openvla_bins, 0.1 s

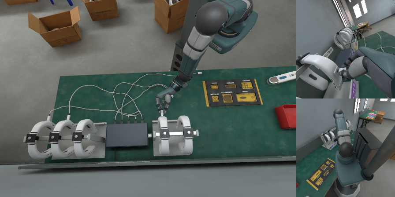R 75 69 832, -7 100 4, -99 -7 10, 1, tips 12 34 125, 17 56 126, 7 44 64. Base. Camera 989, -3 -33 -94

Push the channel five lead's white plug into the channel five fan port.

128 128 128 128 128 128 0 128 128 128 128 128 128 128 129 127 128 128 128
